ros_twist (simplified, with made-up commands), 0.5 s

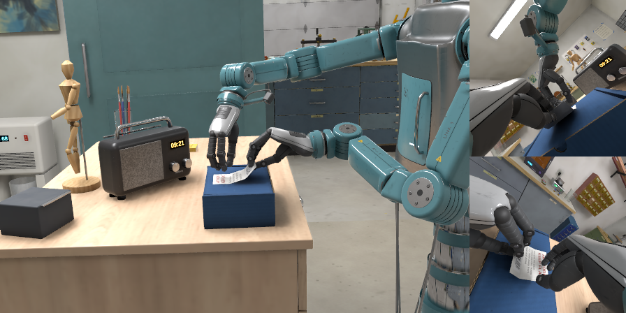R 574 -4 109, -1 0 -100, 49 87 -1, 20, tips 15 29 124, 21 64 126, 4 64 125. L 507 20 113, 76 2 -64, -64 -7 -76, 0, tips 15 -41 123, 20 -51 125, 4 -53 124. Base. Camera 546 1193 439, 0 -97 -25, -100 1 -4

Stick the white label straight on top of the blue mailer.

right_twist: {linear: {x: -0.001, y: 0.011, z: -0.037}, angular: {x: 0.00, y: 0.00, z: 0.00}}
right_gripper: {position: 0.020}
right_thumb: {thumb_x: 0.000, thumb_y: 0.000, thumb_z: 0.000}
right_index: {index_x: 0.000, index_y: 0.000, index_z: 0.000}
right_middle: {middle_x: 0.000, middle_y: 0.000, middle_z: 0.000}
left_twist: {linear: {x: -0.004, y: 0.000, z: -0.008}, angular: {x: 0.00, y: 0.00, z: 0.00}}
left_gripper: {position: 0.000}
left_thumb: {thumb_x: 0.000, thumb_y: 0.012, thumb_z: 0.004}
left_index: {index_x: 0.001, index_y: -0.009, index_z: 0.005}
left_middle: {middle_x: 0.000, middle_y: -0.003, middle_z: 0.000}
cmd_vel: {linear: {x: 0.000, y: 0.000}, angular: {z: 0.000}}
